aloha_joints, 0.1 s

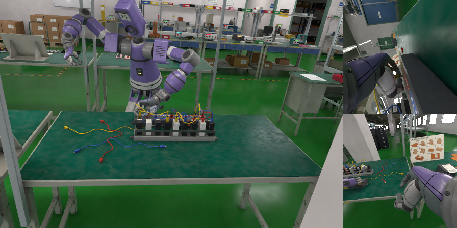R joints 39 130 -31 122 1 29 153, 406 -291 267, -4 63 -77, 100 3 -3, 9, tips 17 30 107, 18 64 108, 6 44 74, -10 40 66. L joints -51 130 29 107 -67 -39 92, 570 187 52, 89 2 -46, -8 99 -12, 0, tips 16 -35 105, 19 -57 108, 7 -45 62, -10 -43 56. Torso joints 415. Base. Camera 1883 639 692, -90 -18 -40, -22 97 7
[-0.894, 2.274, 0.498, 1.873, -1.177, -0.676, 1.612, 0.01, 0.016, -0.035, 0.105, 0.019, -0.057, 0.108, 0.007, -0.045, 0.062, -0.010, -0.043, 0.056, 0.686, 2.261, -0.536, 2.129, 0.025, 0.508, 2.665, 0.09, 0.017, 0.030, 0.107, 0.018, 0.064, 0.108, 0.006, 0.044, 0.074, -0.010, 0.040, 0.066, 0.415, 0.000, 0.000, 0.000]

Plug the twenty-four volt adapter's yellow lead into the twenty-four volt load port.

[-0.895, 2.275, 0.498, 1.871, -1.177, -0.678, 1.610, 0.01, 0.018, -0.042, 0.102, 0.020, -0.048, 0.103, 0.007, -0.045, 0.062, -0.010, -0.043, 0.056, 0.685, 2.261, -0.537, 2.129, 0.025, 0.508, 2.665, 0.09, 0.018, 0.030, 0.107, 0.018, 0.064, 0.108, 0.006, 0.043, 0.073, -0.010, 0.040, 0.066, 0.415, 0.000, 0.000, 0.000]
